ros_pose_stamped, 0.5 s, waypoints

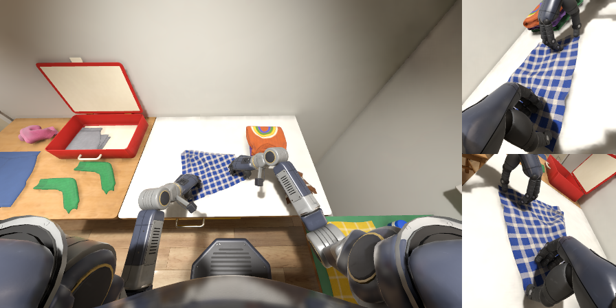R 447 -40 776, 2 4 -100, 36 93 5, 42, tips 15 19 124, 21 75 125, 4 75 126, -12 75 121, -28 77 109. L 367 163 777, 4 -1 -100, -91 40 -4, 41, tips 15 -19 125, 21 -75 126, 4 -75 126, -13 -75 121, -27 -78 109. Base. Head 0 54. Camera 103 0 1431, 58 0 -81, 0 -100 0
right_pose: {position: {x: 0.4470, y: -0.0398, z: 0.7761}, orientation: {x: 0.181, y: 0.983, z: 0.023, w: 0.005}}
right_gripper: {position: 0.0416}
right_thumb: {thumb_x: 0.0151, thumb_y: 0.0186, thumb_z: 0.1242}
right_index: {index_x: 0.0212, index_y: 0.0749, index_z: 0.1253}
right_middle: {middle_x: 0.0037, middle_y: 0.0755, middle_z: 0.1256}
right_ring: {ring_x: -0.0124, ring_y: 0.0754, ring_z: 0.1214}
right_little: {little_x: -0.0277, little_y: 0.0775, little_z: 0.1089}
left_pose: {position: {x: 0.3672, y: 0.1633, z: 0.7766}, orientation: {x: -0.545, y: 0.838, z: -0.018, w: 0.014}}
left_gripper: {position: 0.0412}
left_thumb: {thumb_x: 0.0148, thumb_y: -0.0187, thumb_z: 0.1247}
left_index: {index_x: 0.0205, index_y: -0.0748, index_z: 0.1258}
left_middle: {middle_x: 0.0042, middle_y: -0.0748, middle_z: 0.1256}
left_ring: {ring_x: -0.0126, ring_y: -0.0753, ring_z: 0.1214}
left_little: {little_x: -0.0272, little_y: -0.0777, little_z: 0.1089}
base: {forward: 0.0000, left: 0.0000, turn_left: 0.000}
head: {pan: 0.001, tilt: 0.950}

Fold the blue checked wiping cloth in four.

right_pose: {position: {x: 0.4493, y: -0.0341, z: 0.7717}, orientation: {x: 0.181, y: 0.983, z: 0.025, w: 0.004}}
right_gripper: {position: 0.0266}
right_thumb: {thumb_x: 0.0148, thumb_y: 0.0237, thumb_z: 0.1242}
right_index: {index_x: 0.0212, index_y: 0.0652, index_z: 0.1253}
right_middle: {middle_x: 0.0037, middle_y: 0.0638, middle_z: 0.1256}
right_ring: {ring_x: -0.0124, ring_y: 0.0656, ring_z: 0.1214}
right_little: {little_x: -0.0277, little_y: 0.0668, little_z: 0.1089}
left_pose: {position: {x: 0.3723, y: 0.1615, z: 0.7723}, orientation: {x: -0.546, y: 0.838, z: -0.022, w: 0.015}}
left_gripper: {position: 0.0215}
left_thumb: {thumb_x: 0.0153, thumb_y: -0.0270, thumb_z: 0.1248}
left_index: {index_x: 0.0205, index_y: -0.0612, index_z: 0.1258}
left_middle: {middle_x: 0.0043, middle_y: -0.0631, middle_z: 0.1256}
left_ring: {ring_x: -0.0126, ring_y: -0.0657, ring_z: 0.1213}
left_little: {little_x: -0.0272, little_y: -0.0671, little_z: 0.1089}
base: {forward: 0.0001, left: -0.0001, turn_left: 0.000}
head: {pan: 0.003, tilt: 0.950}
